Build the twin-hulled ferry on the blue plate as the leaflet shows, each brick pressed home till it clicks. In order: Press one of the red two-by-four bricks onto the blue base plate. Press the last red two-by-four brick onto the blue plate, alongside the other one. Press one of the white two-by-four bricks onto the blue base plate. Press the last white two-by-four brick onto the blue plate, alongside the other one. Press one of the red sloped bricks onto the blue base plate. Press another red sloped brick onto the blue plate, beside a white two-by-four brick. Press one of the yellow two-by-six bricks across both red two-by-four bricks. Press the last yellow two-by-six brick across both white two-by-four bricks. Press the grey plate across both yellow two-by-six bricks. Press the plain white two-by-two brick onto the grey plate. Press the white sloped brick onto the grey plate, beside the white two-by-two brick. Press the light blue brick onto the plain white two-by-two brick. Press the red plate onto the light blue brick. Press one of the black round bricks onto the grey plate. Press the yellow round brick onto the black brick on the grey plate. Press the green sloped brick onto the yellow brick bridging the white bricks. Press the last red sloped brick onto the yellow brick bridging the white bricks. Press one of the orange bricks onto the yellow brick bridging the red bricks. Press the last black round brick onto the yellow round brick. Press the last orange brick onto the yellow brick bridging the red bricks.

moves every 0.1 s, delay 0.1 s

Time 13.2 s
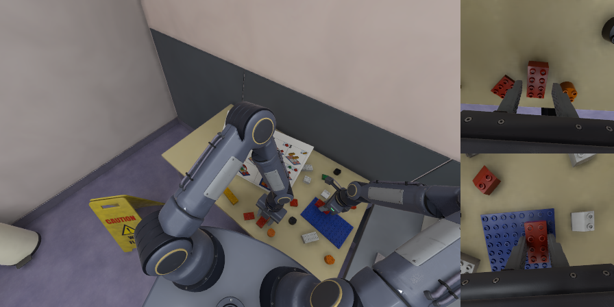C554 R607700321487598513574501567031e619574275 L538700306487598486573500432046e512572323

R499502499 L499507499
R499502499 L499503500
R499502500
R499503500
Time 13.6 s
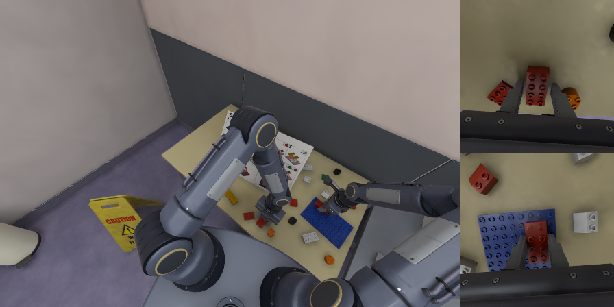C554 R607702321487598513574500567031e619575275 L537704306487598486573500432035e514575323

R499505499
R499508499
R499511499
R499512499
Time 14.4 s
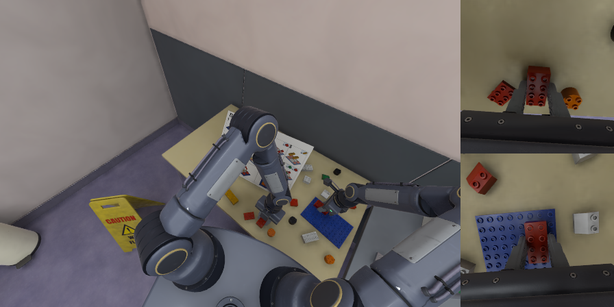C554 R607703322487598514574500567031e620577277 L538704307487598486573500432031e514575324

R499499499
hold
hold
hold
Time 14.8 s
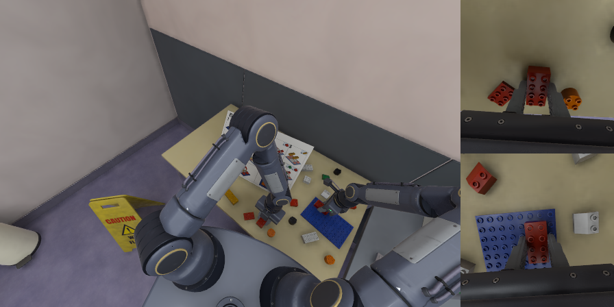C554 R607702321487598514574500567033e620576276 L537704306487598486573500432031e513575323

hold
R499497500
R499490500
R499483499500501500500
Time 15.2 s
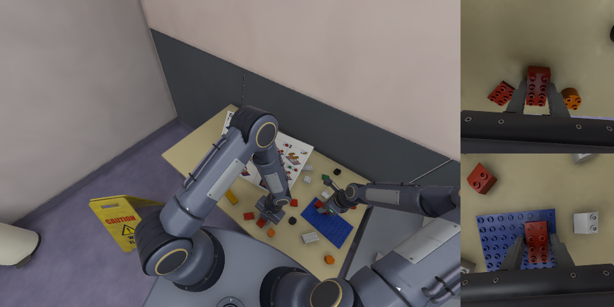C554 R607702321487598514574500567041e620576276 L537704306487598486573500432031e514575323

R502476499499506499500
R506472500498511498505 L500498499
R511473499497519498500 L501488500500496499500
R516475498497526498500 L506478500500491499500
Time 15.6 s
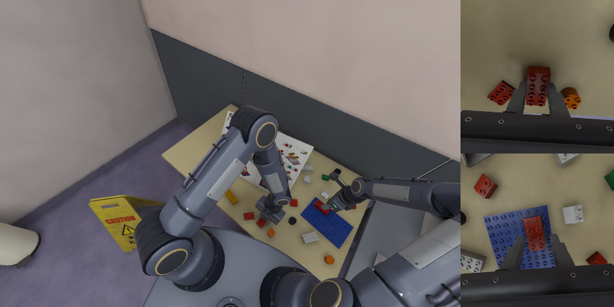C554 R609691321491599513582500557041e617568272 L538703306487598486574500432031e514575323

R519476498496529498500 L520475500500481500500
R521477498495530498500 L535477501500472500500e498494497
R522478497495530499500 L547484502500468500500e507502495
R521479497495530500500e493491497 L552492503500467500500
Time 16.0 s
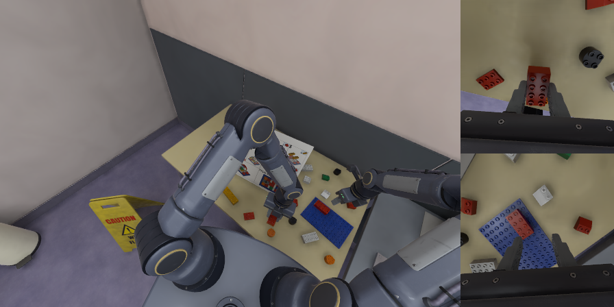C554 R618681321498600509599500516046e610559271 L549693307493598483592500460031e511569322

R520480497495529500500e495494498 L554497502500468500500
R519480497495529500500 L555499502500467499500
R514484498496525500500 L554500503500467499500
R508489498497519501500 L554501504501466499500
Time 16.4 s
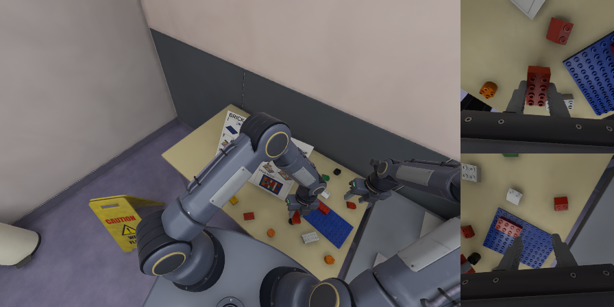C554 R627673320501600502596500472046e607556270 L573692308501598481600501509031e519574316

R503495498498510501500 L549506503501467499500
R500498499499503500500 L541512503501468499500
L525515503500473499500
L510514501500479499500
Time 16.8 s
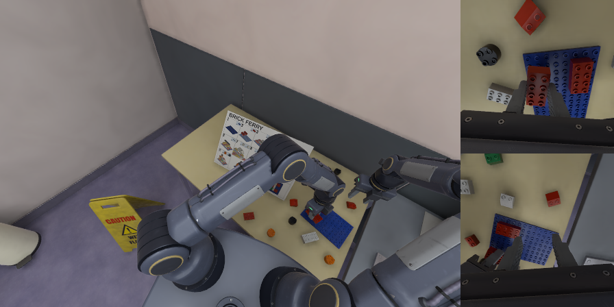C554 R629671319500600499591500459046e606555271 L594695310510598485583500555031e530584308

L502509500501488499500
L499503500501496500500
hold
hold
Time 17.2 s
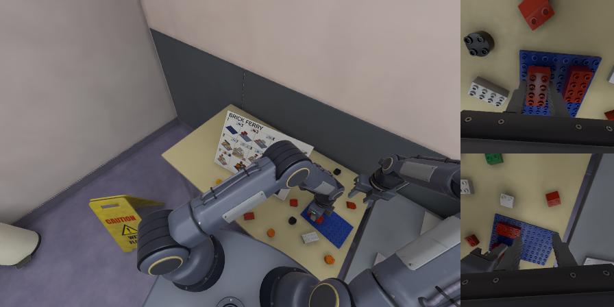C554 R629671319500600499591500459046e606555271 L595699310513598487574500568031e532586306

hold
hold
L498498499
hold
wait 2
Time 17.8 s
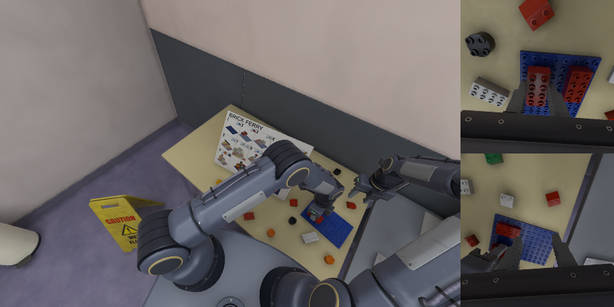C554 R629671319500600499591500459046e606555271 L595699310512598487574500567031e532586306

L499503499
L499507500499500500500
L499506500
L500502500
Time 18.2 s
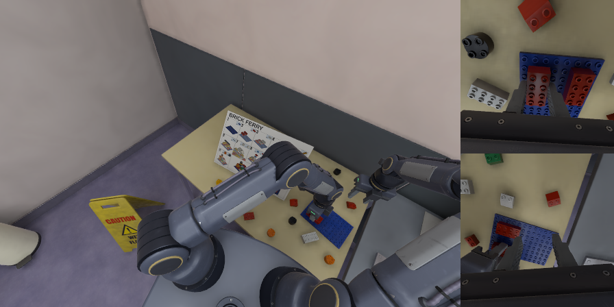C554 R629671319500600499591500459046e606555271 L595701311512598486574501567031e533588306

L500501499
L499503499
L498505499
L498508499
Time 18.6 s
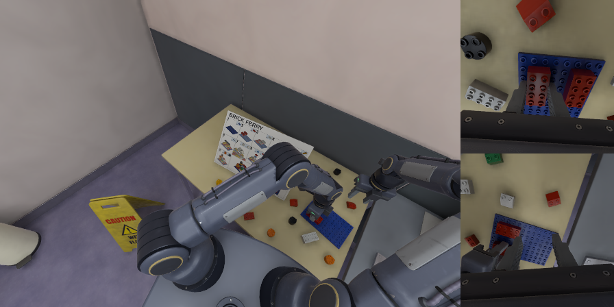C554 R629671319500600499591500459046e606555271 L595701311512598486574500567031e533589306

L498510499
L498512499
hold
hold
L498504499
